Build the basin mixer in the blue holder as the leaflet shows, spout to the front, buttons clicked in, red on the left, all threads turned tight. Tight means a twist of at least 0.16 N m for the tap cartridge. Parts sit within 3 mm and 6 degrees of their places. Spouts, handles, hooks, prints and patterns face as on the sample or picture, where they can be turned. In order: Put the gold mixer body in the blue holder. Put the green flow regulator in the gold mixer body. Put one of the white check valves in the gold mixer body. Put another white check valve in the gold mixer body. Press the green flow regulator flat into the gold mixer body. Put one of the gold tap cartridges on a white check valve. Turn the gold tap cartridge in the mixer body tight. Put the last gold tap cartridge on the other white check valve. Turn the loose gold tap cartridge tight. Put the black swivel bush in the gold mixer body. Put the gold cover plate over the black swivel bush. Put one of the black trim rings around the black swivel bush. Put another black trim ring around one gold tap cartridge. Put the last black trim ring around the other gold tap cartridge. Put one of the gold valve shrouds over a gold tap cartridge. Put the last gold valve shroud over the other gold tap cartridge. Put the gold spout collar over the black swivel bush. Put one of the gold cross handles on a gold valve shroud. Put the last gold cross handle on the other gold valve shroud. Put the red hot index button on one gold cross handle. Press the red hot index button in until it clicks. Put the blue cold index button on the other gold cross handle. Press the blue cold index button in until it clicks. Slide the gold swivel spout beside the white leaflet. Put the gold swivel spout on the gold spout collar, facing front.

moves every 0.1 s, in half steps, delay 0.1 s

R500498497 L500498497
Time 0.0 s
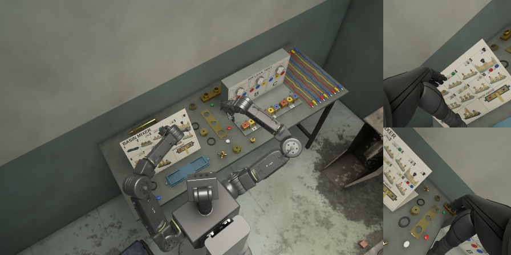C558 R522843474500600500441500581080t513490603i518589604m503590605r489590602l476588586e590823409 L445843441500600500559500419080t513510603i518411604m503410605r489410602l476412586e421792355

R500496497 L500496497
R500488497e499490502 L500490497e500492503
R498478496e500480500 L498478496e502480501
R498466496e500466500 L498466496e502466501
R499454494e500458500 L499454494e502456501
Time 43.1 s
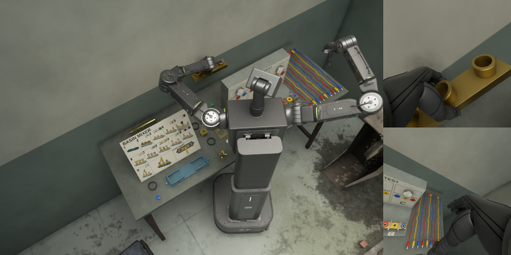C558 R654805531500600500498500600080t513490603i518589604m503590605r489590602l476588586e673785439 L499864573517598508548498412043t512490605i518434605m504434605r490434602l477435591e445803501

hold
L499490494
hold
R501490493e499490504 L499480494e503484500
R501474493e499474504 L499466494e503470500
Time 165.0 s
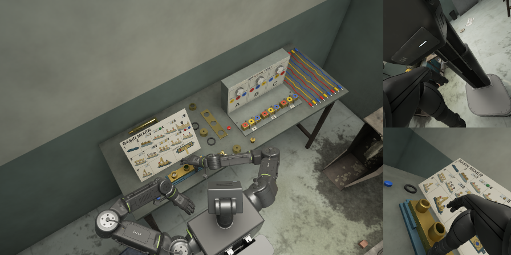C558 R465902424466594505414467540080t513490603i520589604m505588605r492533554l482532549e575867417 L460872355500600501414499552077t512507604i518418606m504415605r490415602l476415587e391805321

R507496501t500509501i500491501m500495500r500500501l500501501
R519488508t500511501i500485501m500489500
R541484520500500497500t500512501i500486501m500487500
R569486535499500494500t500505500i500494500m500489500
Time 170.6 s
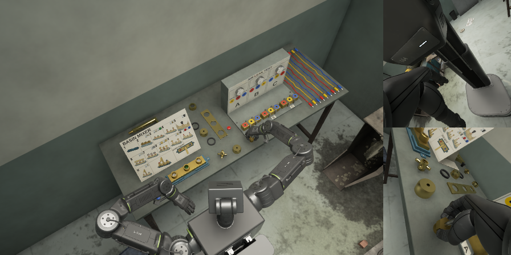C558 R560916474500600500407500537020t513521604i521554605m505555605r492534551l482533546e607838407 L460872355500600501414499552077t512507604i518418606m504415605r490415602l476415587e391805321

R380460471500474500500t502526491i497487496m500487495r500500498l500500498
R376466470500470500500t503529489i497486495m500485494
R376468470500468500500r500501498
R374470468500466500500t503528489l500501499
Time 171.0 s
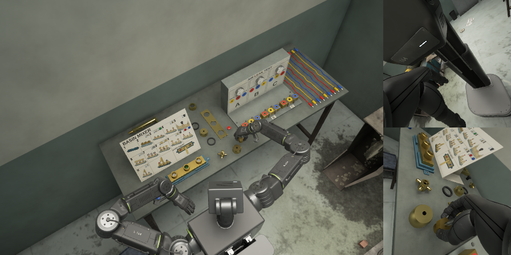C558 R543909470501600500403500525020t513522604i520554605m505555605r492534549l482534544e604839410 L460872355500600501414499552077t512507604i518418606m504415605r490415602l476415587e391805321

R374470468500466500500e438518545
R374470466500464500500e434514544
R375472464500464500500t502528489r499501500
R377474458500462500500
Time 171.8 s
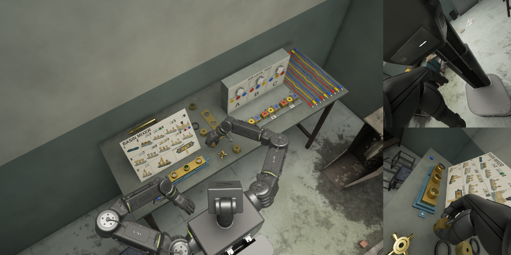C558 R500900459501600500402501483020t514522604i520554605m505555605r491535547l482535543e581845424 L460872355500600501414499552077t512507604i518418606m504415605r490415602l476415587e391805321

R388490428500464500500
R393494422500464500500
R396496419500464500500
R398498419500466500500
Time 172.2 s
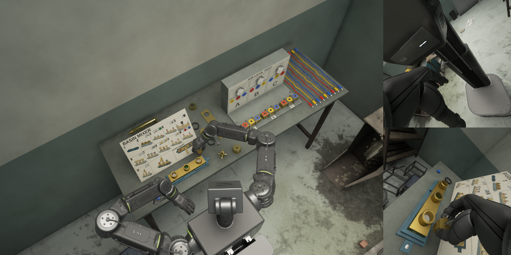C558 R480899448500600501408501461020t514522604i520554605m505555605r491535547l482535543e566847428 L460872355500600501414499552077t512507604i518418606m504415605r490415602l476415587e391805321

R398498419500466500500
R398498416500468500500e394508497
R398498416502470501500e391504492
R401502418502472501500e393502486
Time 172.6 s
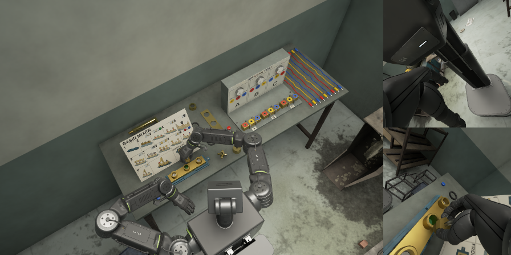C558 R460899432501600500419501441020t514522604i520554605m505555605r491535547l482535543e548849429 L460872355500600501414499552077t512507604i518418606m504415605r490415602l476415587e391805321

R409506425502474501500
R429514441500482500500
R453520460500488500500t501528489m499485493r500501499
R476518478
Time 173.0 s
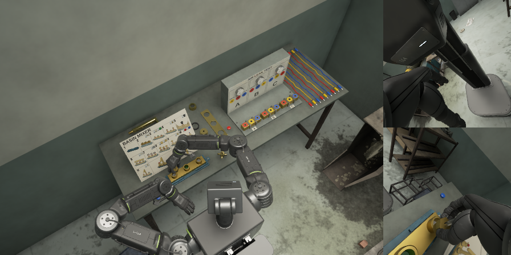C558 R444900420501600501430501429020t514522604i520554605m505555605r491535547l482535543e531850426 L459872355500600501414499552077t512507604i518418606m504415605r490415602l476415587e391805321

R492508491500498503500
hold
hold
hold
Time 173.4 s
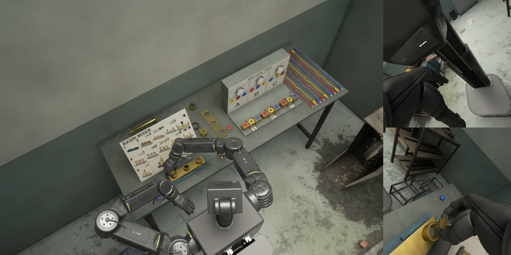C558 R441902417500600501431501427019t514522604i520554605m504555605r491536547l482535543e528852425 L459872355500600501414499552077t512507604i518418606m504415605r490415602l476415587e391805321

hold
hold
R504500498t500527489
R506500499
hold
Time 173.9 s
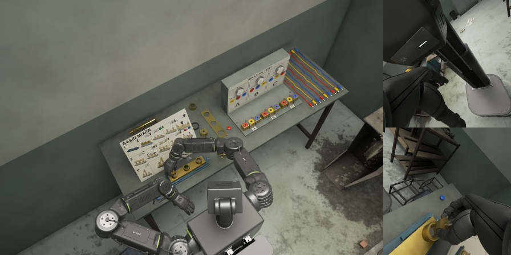C558 R441902417500600501431501427019t514522604i520554605m504555605r491536547l482535543e528852425 L459872355500600501414499552077t512507604i518418606m504415605r490415602l476415587e391805321

hold
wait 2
R506500499498500499500
R507504501
R507506501
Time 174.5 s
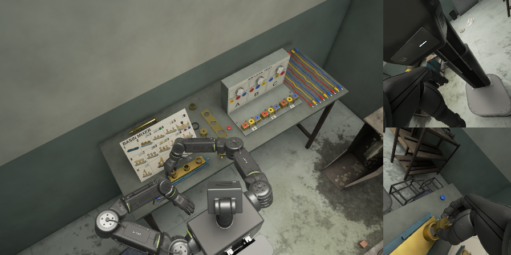C558 R441903417501600501431501427019t513522604i520554605m504555605r491536547l482535543e528852425 L459872355500600501414499552077t512507604i518418606m504415605r490415602l476415587e391805321

R506508499
R504510498
R503510500
R501510498
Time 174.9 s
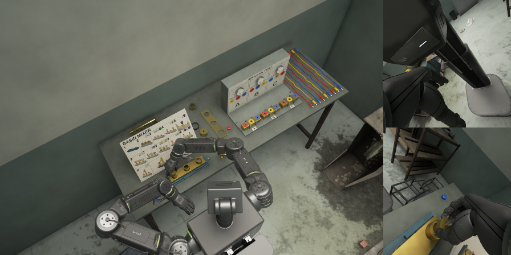C558 R442905417501600500431501427019t513522604i520554605m504555605r491536547l482535543e528853425 L459872355500600501414499552077t512507604i518418606m504415605r490415602l476415587e391805321

R501510498
R501510498
R501508498
R502506497
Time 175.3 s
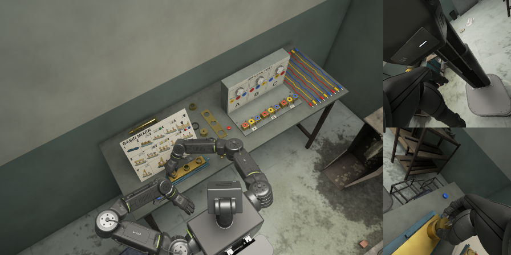C558 R442907417501600500431501428019t513522604i520553605m504555605r491536547l482535543e528854424 L459872355500600501414499552077t512507604i518418606m504415605r490415602l476415587e391805321

hold
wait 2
R501500498500516500500t500527490m501485493
R501500498500532500500
R501500498500546500500e530494511
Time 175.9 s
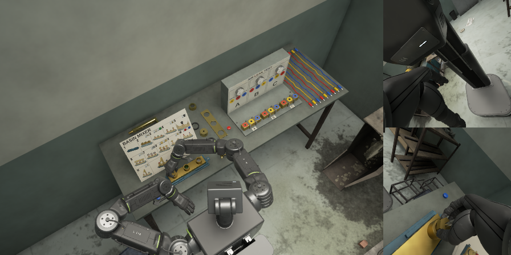C558 R442907417501600500430501429019t513522604i520553605m504555605r491536547l482535543e529854424 L459872355500600501414499552077t512507604i518418606m504415605r490415602l476415587e391805321

R503500500500550500500
R503500500500550500500
R501500498500548500500
R502500501500548500500
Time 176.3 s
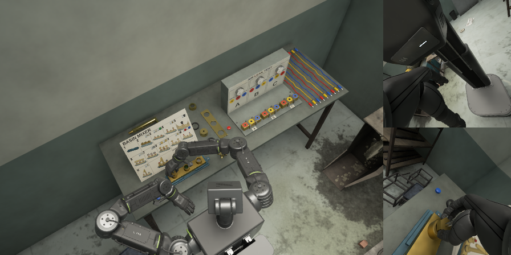C558 R442907417501600500415501448019t511522604i520552605m505555605r491536547l482535543e534853426 L460872355500600501414499552077t512507604i518418606m504415605r490415602l476415587e391805321

R502500501500548500500t504528490
R502500501500548500500
R502500501500550500500
R502500501502550501500
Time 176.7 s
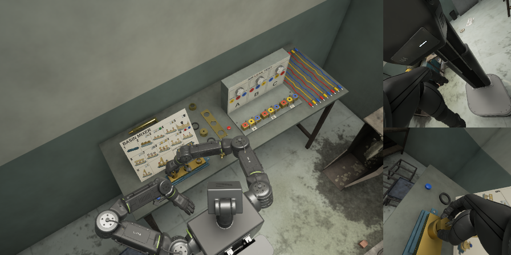C558 R442907417501600500403501477019t511522604i521552605m505555605r491536547l482535543e537852427 L459872355500600501414499552077t512507604i518418606m504415605r490415602l476415587e391805321

R503500500502550501500
R503500500500548500500
R503500500500546500500
R503500500500532500500
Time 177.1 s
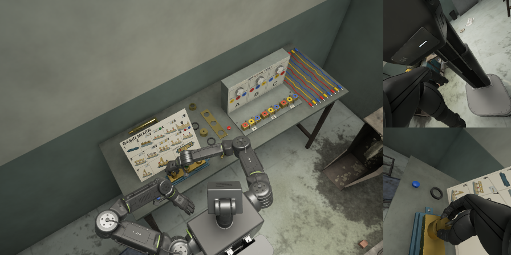C558 R441907417500600500400500506019t511522604i521553605m505556605r491536547l482535543e538853427 L459872355500600501414499552077t512507604i518418606m504415605r490415602l476415587e391805321

Rt504528489
hold
R504500501
R504500501500500500500
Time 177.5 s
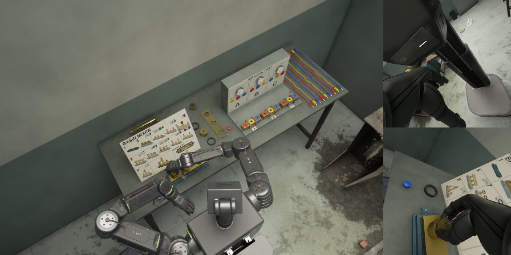C558 R441907417500600500402500520019t512522604i521553605m505555605r491536547l482535543e538855426 L459872355500600501414499552077t512507604i518418606m504415605r490415602l476415587e391805321

R503498500
hold
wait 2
Rt503524492i497489496m500486494
Rt501510498i499495499m500494498
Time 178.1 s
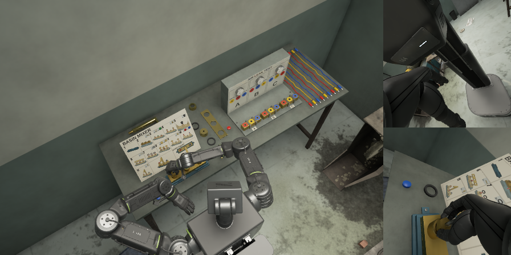C558 R441907417500600500402500521019t512522604i521553605m505555605r491536547l482535543e538855426 L459872355500600501414499552077t512507604i518418606m504415605r490415602l476415587e391805321

Rt500499500i500501500m499500500
Rt500499500m500501500
Rt500499500i500502500m500502500
Rt500498500i500502500m500502500
Rt500496500i500505500m500504500
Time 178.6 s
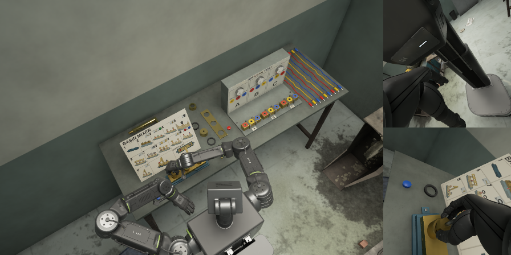C558 R441907417500600500402500520024t512520605i521556605m505558605r491536547l482535543e538855426 L459872355500600501414499552077t512507604i518418606m504415605r490415602l476415587e391805321

Rt500491500i500511500m500510500r500500501l500498502
Rt500488500i499518500m500514500r500498505l500498504
Rt500487500i499516500m500514500r500499504l500499503
Rr500498504l500500502
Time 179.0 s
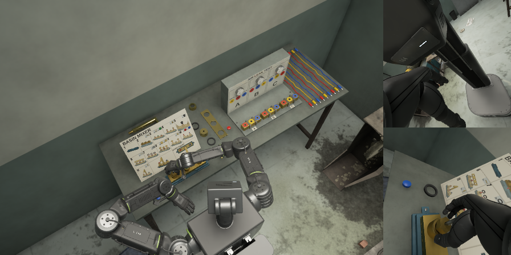C558 R441907418500600500402500520042t512512605i521566606m505567606r491535548l482533545e538855426 L460872355500600501414499552077t512507604i518418606m504415605r490415602l476415587e391805321

Rr500499504l500500501
Rr500499504l500500501
Rr500501503l501500501
Rr500500501l501500501
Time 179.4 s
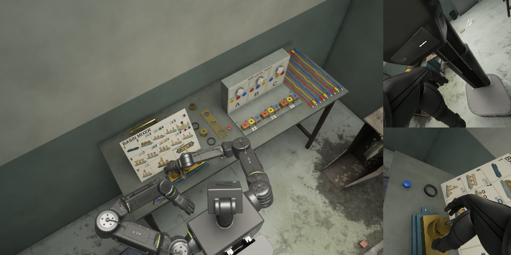C558 R441907418500600500402500520060t512503605i520576605m505576605r492533554l482533547e538855426 L460872355500600501414499552077t512507604i518418606m504415605r490415602l476415587e391805321

Rr500500501l500500501
Rl500500501
R501502498l500500501
R500508500l500500501
R490508490499490502500l500500501
R475506477499476502500
R463502473499466502500l501500501
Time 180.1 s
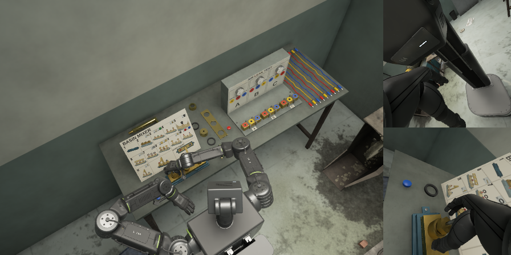C558 R441908418500600500402500520060t512503605i520576605m505576605r492534556l482533549e537855426 L460872355500600501414499552077t512507604i518418606m504415605r490415602l476415587e391805321

R459500478500462500500
R463498483502460501500
R470498486502460501500
R475498493499460502500
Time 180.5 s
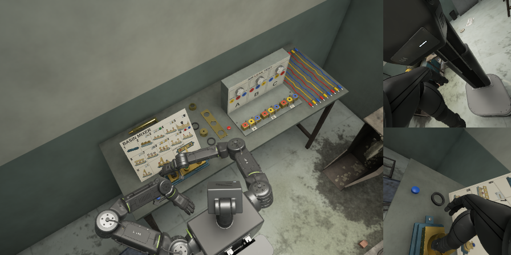C558 R434909413500600500400500498060t513503605i520576605m505576605r492534556l482533550e531854425 L459872355500600501414499552077t512507604i518418606m504415605r490415602l476415587e391805321

R480498499499460502500
R485498506499460502500
R491498511502460501500t495502500
R499498514500458500500t492502500
